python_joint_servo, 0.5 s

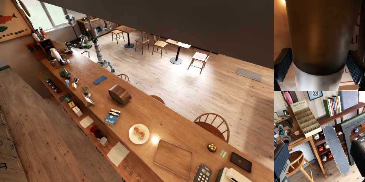R joints 32 64 48 115 -43 87 9, 246 -354 497, 43 90 -7, 87 -43 -22, 96. L joints -57 44 73 108 -110 104 53, 102 656 18, -1 -1 -100, 98 -18 -1, 86. Torso joints 452. Base. Camera -2795 1616 1383, 44 -50 -74, -78 -63 -4
right.servo_j([0.556, 1.110, 0.830, 2.013, -0.754, 1.514, 0.160])
right.gripper.move(0.096)
left.servo_j([-0.986, 0.775, 1.279, 1.888, -1.915, 1.824, 0.931])
left.gripper.move(0.086)
torso.move(0.452)
base.move(0.000, 0.000, 0.000)

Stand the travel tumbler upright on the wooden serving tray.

left.servo_j([-0.987, 0.775, 1.277, 1.888, -1.917, 1.819, 0.922])
left.gripper.move(0.046)
